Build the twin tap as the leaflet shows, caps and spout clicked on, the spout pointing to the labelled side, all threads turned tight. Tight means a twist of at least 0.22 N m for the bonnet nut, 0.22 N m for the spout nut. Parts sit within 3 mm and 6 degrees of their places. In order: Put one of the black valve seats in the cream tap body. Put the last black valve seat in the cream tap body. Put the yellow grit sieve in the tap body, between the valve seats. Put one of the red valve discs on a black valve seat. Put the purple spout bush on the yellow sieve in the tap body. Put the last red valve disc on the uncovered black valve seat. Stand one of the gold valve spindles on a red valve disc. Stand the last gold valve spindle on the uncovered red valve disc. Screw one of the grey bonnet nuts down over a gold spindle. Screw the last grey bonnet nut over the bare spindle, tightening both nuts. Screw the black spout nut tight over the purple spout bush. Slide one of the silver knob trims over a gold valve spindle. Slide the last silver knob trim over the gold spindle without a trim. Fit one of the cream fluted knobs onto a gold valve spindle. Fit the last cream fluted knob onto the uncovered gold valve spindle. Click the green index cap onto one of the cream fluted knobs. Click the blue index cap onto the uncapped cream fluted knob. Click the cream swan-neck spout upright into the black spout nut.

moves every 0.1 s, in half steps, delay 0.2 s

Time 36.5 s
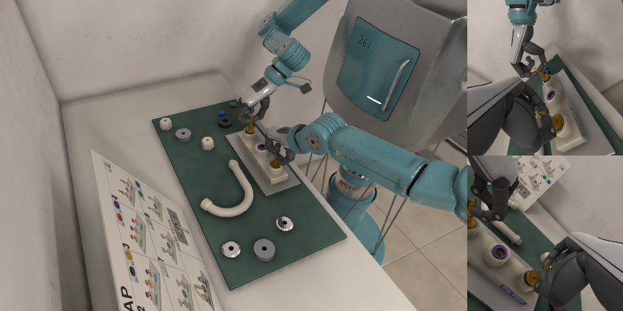C544 R517645440490600499410491458000t518537606i519554608m506545563e539611523 L533646406491599509557513419000t517464606i519447608m507455563e599589331

R500506500t500498500 Lt500503500i500497500
Rt500498500i500502500 L500496500t500506501i499492500m500500502
Rt500497500i500503500 L500482500t500504500i499492499m500501506
R500496500t500494501i499507500m500500502 L500468497500498500500t500501500
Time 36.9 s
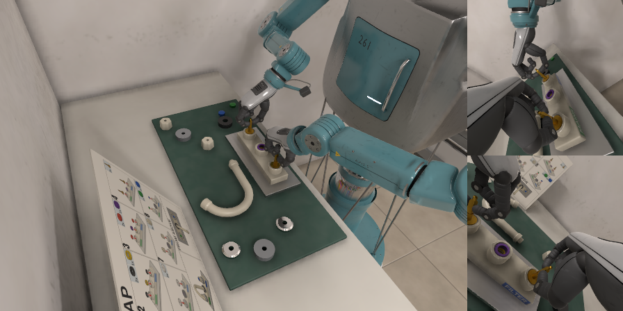C544 R517647439490599499410490458000t518535606i519556608m506545563e540611523 L533647406491599509557513419002t517467606i519444608m507455563e599589331

R500482500t500496500i499507500m500499506 L502466486497490497500i499497500m500500506
R497468500500498500500 L506474473495480493500m500500506
R480466504500490497500i499502500m500500506 L505490462494474492500
R461476510503480494500m500500506 L507506457493472490500m500500504
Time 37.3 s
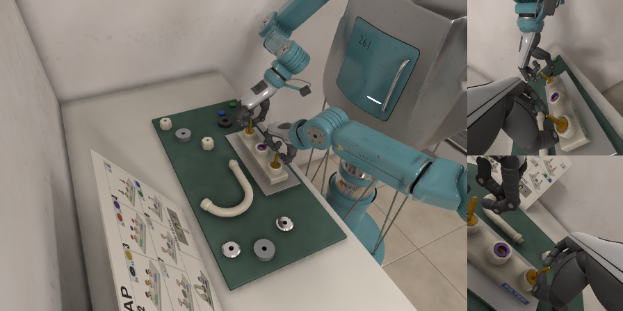C544 R517645440490600499410491458007t518531607i519561608m506544565e539611523 L533642404491599508560511421009t517470606i518437607m507456569e600587329

R447490516502474491500e464448540 L507518460494472489500
R444504517502472491500m500500502 L506524467495476490500
R448516515502472491500m500500502 L503518481495484493500
R457522512502474491500
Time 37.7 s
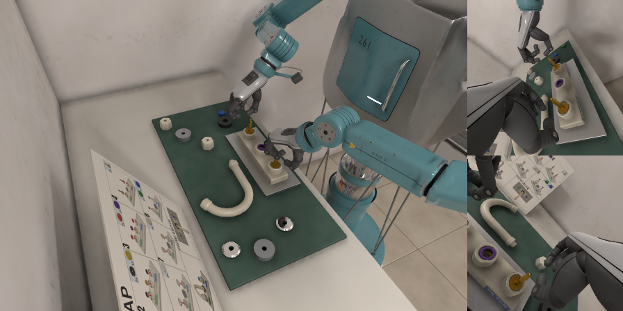C544 R510640441494600499416494447008t518530606i518563608m507543573e534604528 L535642396497600502575503434009t517470606i518436608m507456574e604587327

R475514507
R492504503499496499500
hold
R500502500500500500500
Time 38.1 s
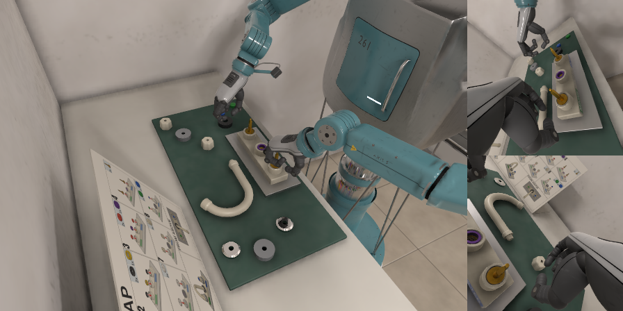C544 R502644444499600500426500433008t518530606i518564608m507543574e530598533 L535644393500600500580500440009t517470606i518436608m507456574e605588327

hold
hold
Lt501503505i500496506m499500504
Lt501514514i498484515m499499520
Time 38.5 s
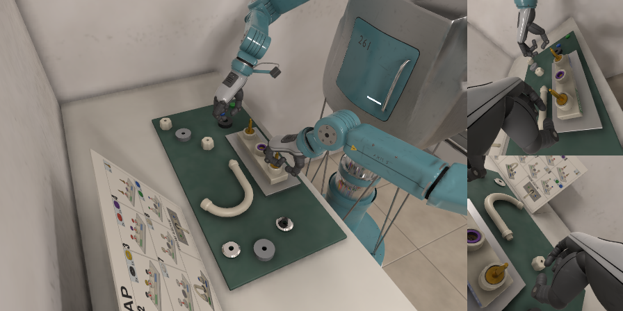C544 R501644444500600500426500433008t518530606i518564608m507543574e530597533 L535644393500600500580500439009t517470606i518436608m507456574e604588327

Lt501529518i502469517m498473544
Lt498535513i505466510m500451545
Lt498529504i507476501m501441529
Lt497516499i506488498m502461509
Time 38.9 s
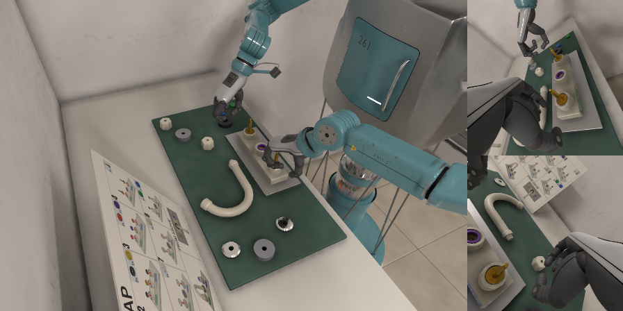C544 R501644444499600500426500433008t518530606i518564608m507543574e530597533 L535644393500600500579500439044t518489623i517412625m505447607e604588327

Lt498507498i503496499m501479501
Lt499503499
hold
hold
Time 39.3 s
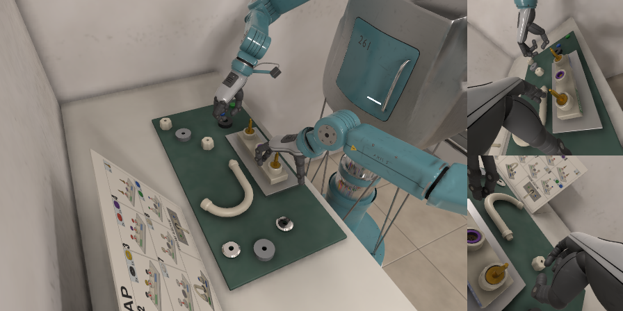C544 R501644444499600500426500433008t518530606i518564608m507543574e530597533 L535644393500600500579500439096t515511623i524395625m506396626e604588327

Rt500499501i500501502
Rt500494508i499508510m499501509
Rt500480517i500522517m498512532
Rt499467516i502535514m498539547
Rt498466509i505532506m499553541
Rt498475501i506518500m502552520
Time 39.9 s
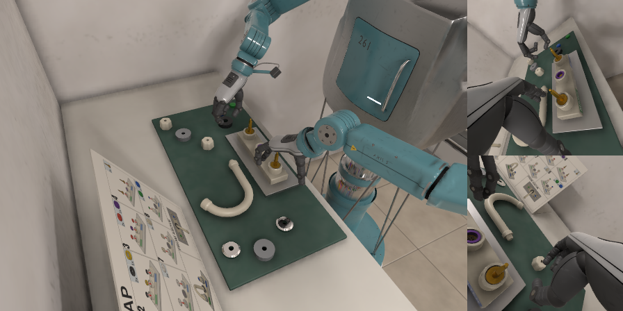C544 R501644444499600500426500433028t518519619i517579622m505547595e530597533 L535644393500600500579500439096t515512623i524394624m506394626e604588327

Ri505508499m502531504
Rt499495499m502514499
hold
Rm500502500
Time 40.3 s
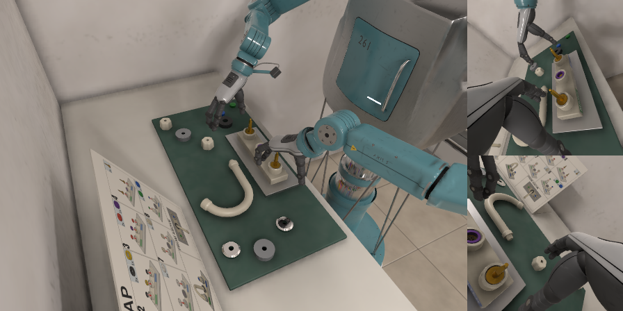C544 R501644444499600500426500433096t516489623i523605624m506603626e530597533 L535644393500600500580500439096t515512623i524394624m506394626e604588327

Rt500507501i500496501m500497500 L500500497t500493502i500502501m500502500
R490502502t500512501i500490501m500491500 L496504480500486500500t500488501i500507501m500508499
R476504502500498500500t500512501i500487501m500488500 L490508458500472500500t500484501i500511501m500512500
R463508502t500513500i500488500m500488500 L488510448500466500500i500511500m500512500
R455510502500498500500t500512500i500489500m500488500 L485510445500464500500t500490500m500512500
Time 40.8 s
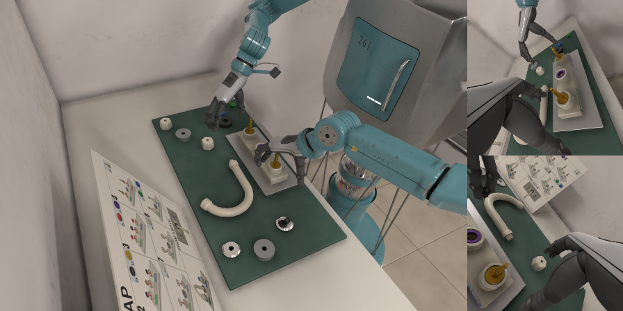C544 R501644444500600500426500433093t515494624i524601625m506602625e530597533 L535644392500600500582500442095t515507624i524397625m506396625e605588327

R448512504500498500500t500506500i500491500m500489500 L485510445500462500500i500507499m500512500
R445514504500498500500t500505500i500496500m500495500 L486510447500462500500t500497500i500499500m501500500
R443516502500498500500i500501500m500500501 L486512447500464500500t500493500i500502500m500501500e514502497
R445516501500498500500t500507500i500499500m500499500 L486512447500464500500t500498500i500504500m500503500
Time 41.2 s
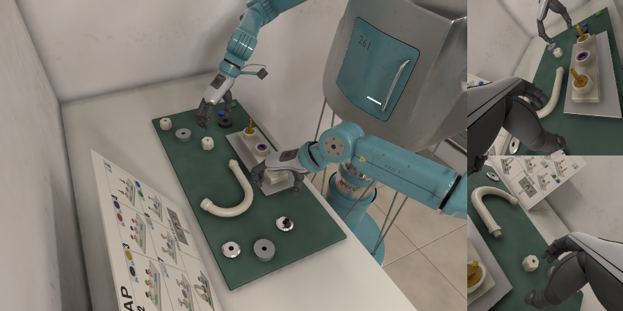C544 R492646445500600500427500432064t515508624i524586626m506587625e528596532 L532647380500600500594500466067t515493625i524409625m506412625e610590326

R445518501500498500500t500501500m500498500 L486512447499464501500i500504500m500505500
R446518502500498500500t500502500i500498500 L486512447499464501500i500505500m500504500
R448518504499498501500t500498500i500499500 L486512447500462500500t500499500i500501500m500501500
R452520502499496501500 L485514448500462500500t500494500i500502500m500502500
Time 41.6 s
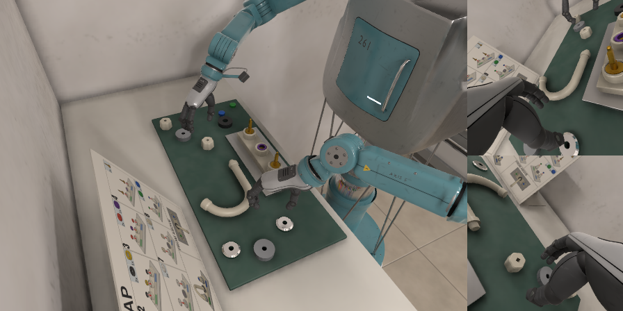C544 R480650445500600500428500431057t515512624i524585626m506585625e526596528 L529649369500600501600500492060t515489625i524413625m506415625e613591326

R462520503 L485514448500464500500t500501500i501500500m500501500
R473520503 L488516448500464500500t500502500i500502500
R486512501 L486518450499464501500
R494504500 L490522455499466499500
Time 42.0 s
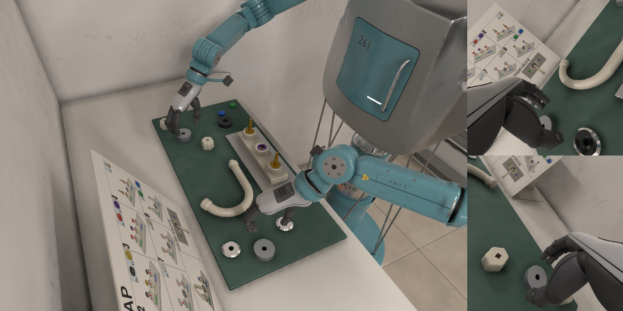C544 R469654446500600500430500429058t515511624i524584626m506584625e524596524 L526652358500600501598500520056t515486625i524415625m506417625e614593327

L493516472499478499500
hold
hold
hold
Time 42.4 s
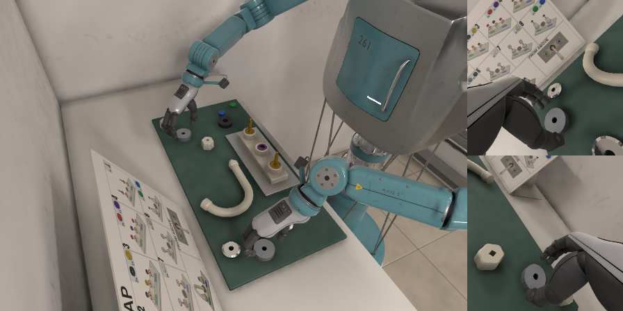C544 R468656446500600500430500429058t515510624i524584626m506584625e523596523 L524656349501600501591499542058t515489625i524416625m506417625e613596329

R499512501501500499500 L499512501
R499522501 L497522503499500501500
R500524500 L497524503e496504504
R500518500t500503500i500498500m500497500 L499518501t500498500i500503500m500503500
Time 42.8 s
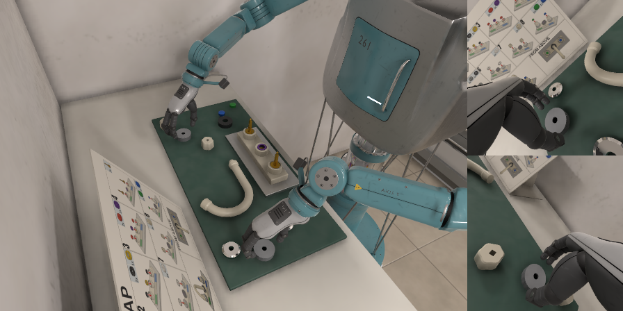C544 R468657446500600500429500429058t515510624i524584626m506584625e523596523 L524657348500600500591500542058t515490625i524416625m506417625e612596329

R501512499t500505500i500496500m500495500 L499510499t500496500i500505500m500505500
Ri500495500m500495500 L500506500m500505500
Rt500504500i500495500m500495500 Lt500496500i500505500m500505500
Rt500504500i500495500m500495500 Lt500496500i500505500m500505500
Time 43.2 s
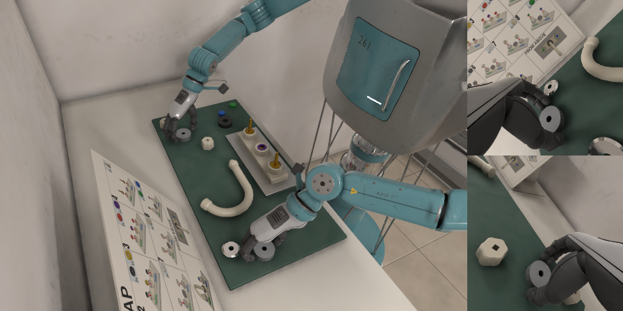C544 R468661446500600500430500429054t515512624i524582626m506582625e524598522 L523661349500600500591500542054t515488625i524419625m506419626e612597330

Rt500504500i500495500m500495500 Lt500496500i500505500m500505500
Rt500504500i500495500m500495500 Lt500496500i500505500m500505500
Rt500499500i500494500m500500499 Lt500501500i500505500m500500499
Rt500503499i500499499m500499499 Lt500497499i500501499m500501499
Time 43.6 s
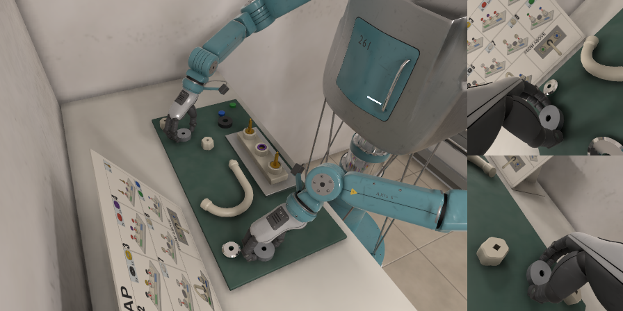C544 R468661446500600500430500429044t516517624i524576626m506576626e524598522 L523661349500600500591500542045t515484625i524424626m506425626e612597330

R503492500500498500500t500508499i500498499m500497499 L502490504t500492499i500502499m500503499
R508480500500494500500t501513498i500497499m500495499 L502480510500502500500t501487498i499503499m500505499
R524468498500484500500t501511499 L506468529500504500500i499504500m500506499
R541462494500476500500i499494500m500494499 L509460552500506500500i499505500
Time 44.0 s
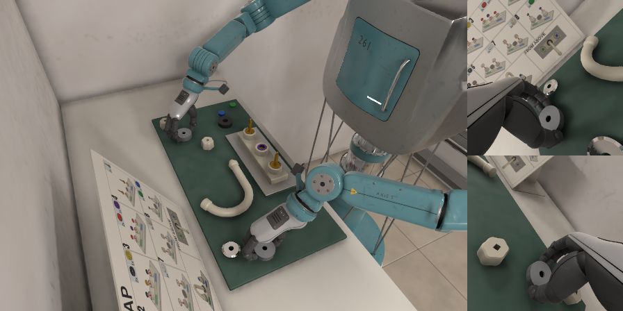C544 R468661446500600500430501429044t515516624i524574625m506575625e524597522 L523661349500600500591500542044t515485624i524426625m506426625e612597330

R556460492500468500500t500510499i499494499 L512452573500508500500t500490499
R565458491500464500500 L515448587500508500500i500506499
R568456491499464499500e496472529 L518448595500508500500
R569456490500464497500 L518448598500510500500
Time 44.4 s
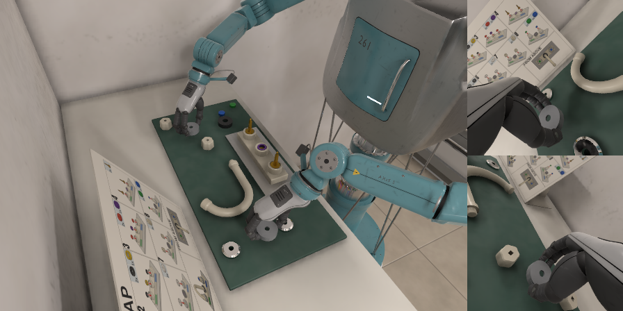C544 R474654445500600501440500420042t516518624i524574626m506575625e524594527 L525654357500600500592501539042t516483624i524426626m506426625e611597330

R569458490501462499500 L517452597501510499500e457506526
R570460488500462500500 L518454598501510499500e452506532
R572462490499464499500 L517458600500508500500e448510542
R573464491500464497500 L518466598500508500500
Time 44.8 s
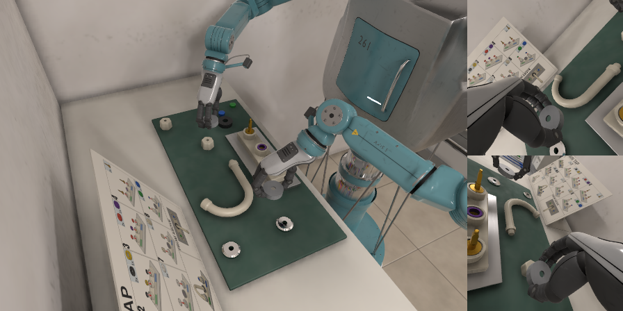C544 R491643443500600501467501406041t515517624i524574625m506574625e523589532 L529641380499600500595501532042t515483624i524427625m506426625e604599335

R575466490500464497500 L515484587500508500500
R575474490501464499500 L513502569501508499500
R568490491500466500500 L507506539
R556502492499470499500
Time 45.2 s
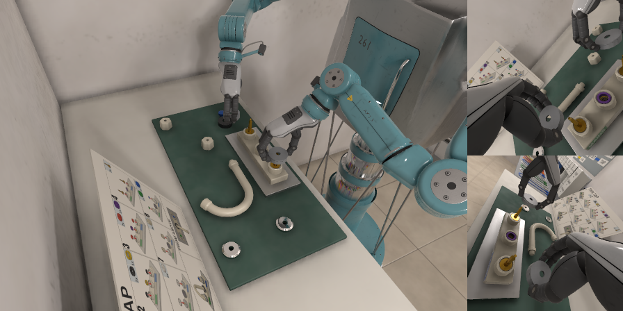C544 R506636441500600500493500400041t515517624i524574625m506574625e523586534 L533634400499600500596501526042t515483624i524427625m506426625e594602345

R532506494500482497500
hold
L500500500
R500500500500500500500
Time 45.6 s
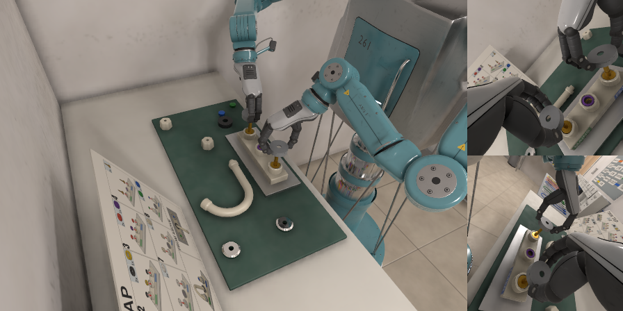C544 R518635439500600500514500401041t515517624i524574625m506574625e522586533 L534635405500600500597500524042t515483624i524427625m506426625e592603348

R500502500t501513498m500494498 L500502500t501487498m500507498
R500510500t501516497i499493499m500493498 L500510500t501484498i499507499m500508498
R501520501499500501500m500492498 L499520501499500499500
R501530501t501517497i499492499 L497530500t501483497i499508499m500509498
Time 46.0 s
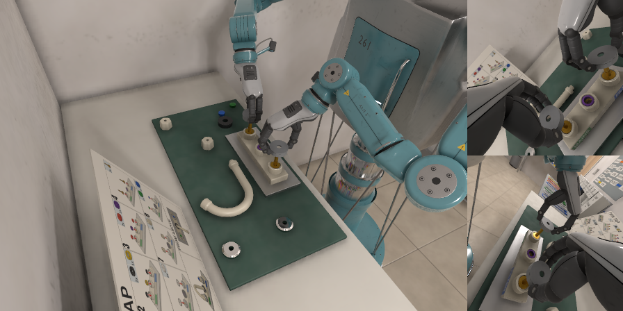C544 R518635439500600500514500401041t515517624i524574625m506574625e522586533 L534635405500600500597500524042t515483624i524427625m506427625e592603348

R499538501m500491498 L499538501
R500540500 L500540500
R500538500 L501538499e510506498
R499530499 L500530500
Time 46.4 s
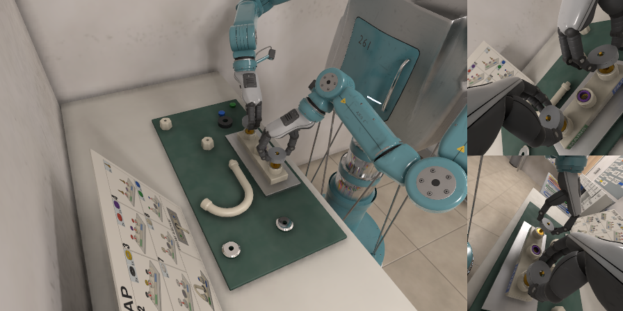C544 R518642439500600500514500401041t516518624i524574625m506574625e524589533 L534642405500600500597500524041t516483625i524427626m507427625e594605349

R500522500 L500522500
R500516500 L500516500
R500512500 L500514500
R500508500 L500508500
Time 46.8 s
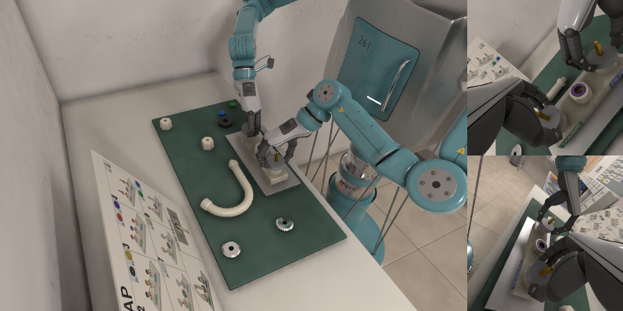C544 R518648439500600500514500401041t516518624i524574625m506574625e525591532 L533648405500600500597500524041t516483625i524427626m507427625e596606349

R500504500500506500500 L500502500500506500500
R500504500501530501500 L500502500500532500500
R500504500501558501500 L500504500500558500500
R500502500500574500500 L500502500500572500500e506454443
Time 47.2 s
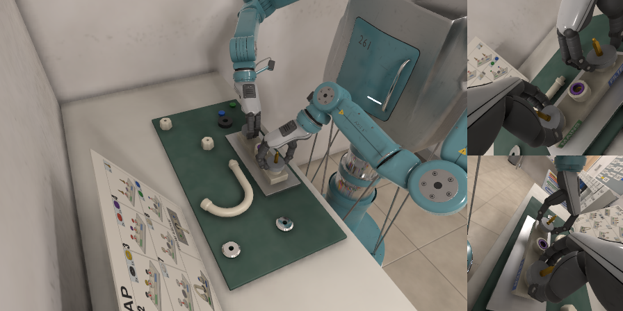C544 R518649439500600500510500401041t516518624i524574625m506574625e525592532 L533649405500600500598500520041t516483625i524427626m507427625e596607348

R500502500499576499500 L500502500500576500500
R500502500499578499500 L500504500500578497500
R499502501500574500500 L501502499500572497500
R499502501500548500500 L501502499500546500500
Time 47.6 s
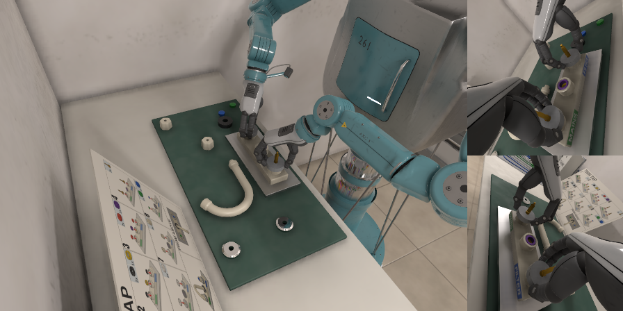C544 R518649439500600500466500406041t515518624i524573625m506574625e531598534 L533649405499600499597500476041t516483625i524427626m507427625e598598338

hold
hold
hold
R500500503t501509499i499496500m500495499 L501500499t500491499i499504499m500505499
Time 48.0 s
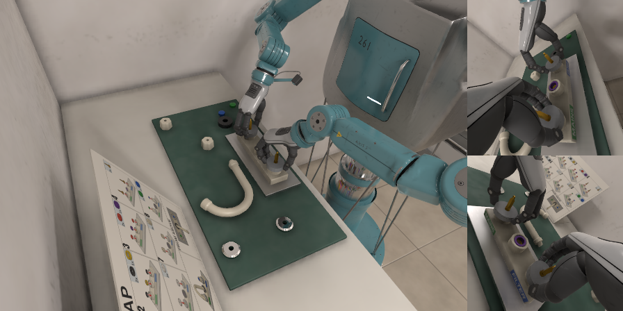C544 R518649439500600500436500423041t515518624i524574625m506574625e536605531 L534649405499600499583500445041t517483624i524427626m507427625e596591334

Rt499500500i500499500m500499500 L501498499t499500500i500501500m500501500
R500500503t500499500i500501500m500501500 Lt500501500i500499500m500499500
Rt500498500i500501500m500501500 L503500500500496500500t500502500i500499500m500499500
Rt500498500i500502500m500502500 L503500500500468500500t500502500i500498500m500498500
Rt500497500i500502500m500502500 L501500501501438499500t500503500i500498500m500498500e508540527
Rt500496500i500506500m500506500 L500500500500422500500t499505500i499493500m500493500
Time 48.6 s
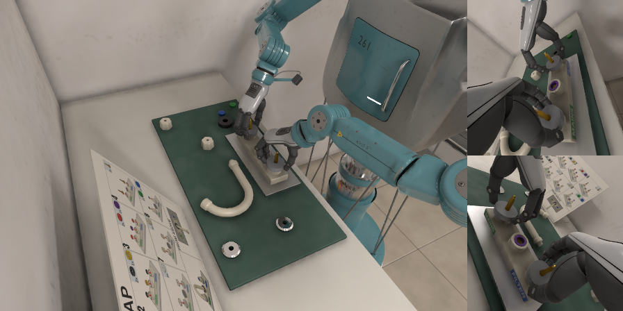C544 R518649439500600500436500423045t515516624i524576626m506576626e536605531 L534649405500600499585500448045t516485625i525424626m507425626e597592334

R500500494i499506499 L497498500499426501500t499503500m500494499
R503500467i499504500m500503500 L489498498499452501500t499501500i499496500
R504498439i500501500 L476500491500482500500m500499500
R490500434i500499500 L469502472m500501500
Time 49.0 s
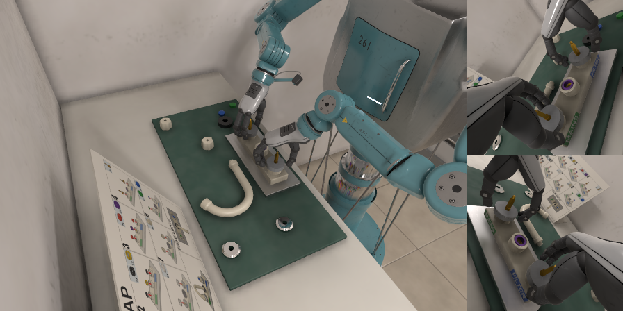C544 R518649438500600500436500423054t515513624i524582625m506582626e536605531 L534649405500600500600500496056t516489625i524418626m507418625e598601341

R471498443t500505500 L463500458
R449500473t498506500 L449500470t499492500
R439500501t497506500 L442500495t500490500e467486513
R442500534t494505500e483472530 L450500530t502490499
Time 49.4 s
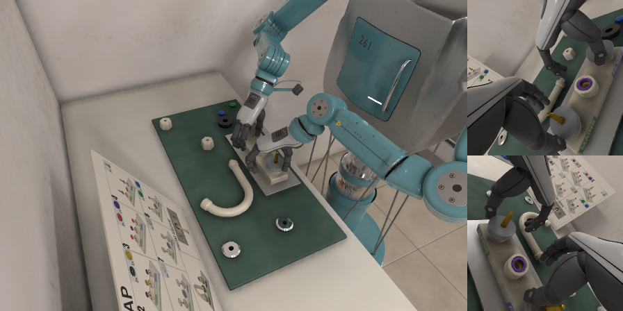C544 R515649426500600500436500423056t518510624i524581625m506582626e534610519 L527649399501600500600499501061t514494624i523418626m507418625e597601341

R460502556t492500500e491470551 L468500555t504492499
R493504561t493496500e505476559 L500500565t505497500
R525502553t496493500 L527500560t506501501
R548500528t499493500 L547502535t504504501
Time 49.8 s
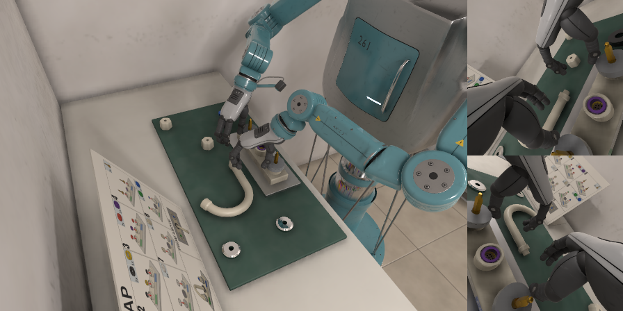C544 R506649431500600500436500423046t516520624i524581625m506582626e531605522 L518649404500600500600500500049t511482623i523418626m507418625e589600347

R559502500t502493500 L555504505t502506501
R555502469t505494500 L547502470t500506500
R539500446t508499501 L532502448t496507500
R507500439t509505501 L501502436t493506500
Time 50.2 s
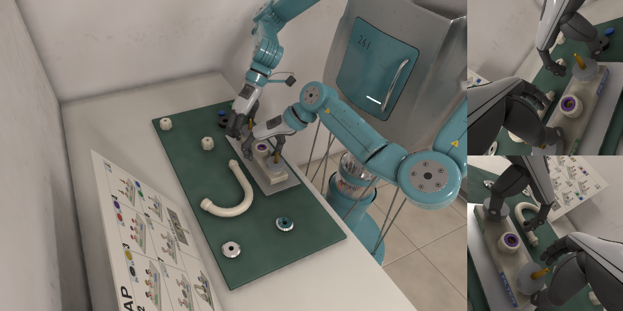C544 R515649437500600500436500423058t507508624i524581625m506582626e535604530 L528649411500600500600500500050t520483624i523418626m507418625e591603349

R475500444t507508501 L472502436t490501500e508474467
R448500471t503510500 L447500463t491495500
R438500500t500508500 L439498496t495491500
R445500534t496505500 L453498530t499492500
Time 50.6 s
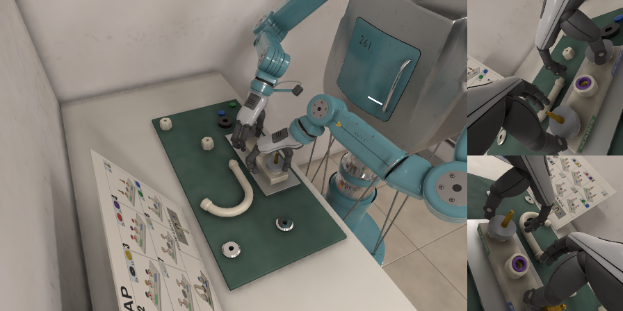C544 R517650427500600500436500423059t518507624i524581625m506582626e534610519 L529650400500600500600500500063t516496624i523418626m507418625e597601341

R461500554t493501500 L471498552t502493500
R493502561t492496500 L500500562t505496501
R524504554t494492500 L525500561t508500501
R549504529t497490500 L548502536t508505501e507514507
